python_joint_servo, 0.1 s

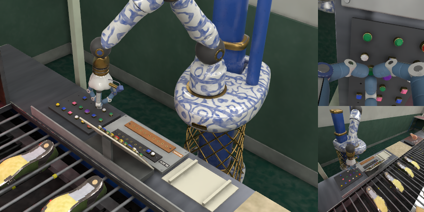R joints 27 29 -28 116 16 37 -26, 313 -335 39, -2 -7 -100, 78 -63 3, 8, tips 0 -13 132, 11 6 132, -10 6 132. Torso joints 465. Base. Camera 1563 471 1068, -75 -34 -57, -42 91 2
arm.servo_j([0.475, 0.502, -0.497, 2.023, 0.286, 0.643, -0.460])
arm.gripper.move(0.008)
arm.move_thumb(0.000, -0.013, 0.132)
arm.move_index(0.011, 0.006, 0.132)
arm.move_middle(-0.010, 0.006, 0.132)
torso.move(0.465)
base.move(0.000, 0.000, 0.000)

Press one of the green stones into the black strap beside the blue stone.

arm.servo_j([0.346, 0.470, -0.501, 2.079, 0.270, 0.629, -0.334])
arm.gripper.move(0.000)
arm.move_thumb(0.000, -0.006, 0.128)
arm.move_index(0.002, 0.001, 0.126)
arm.move_middle(-0.001, 0.001, 0.126)
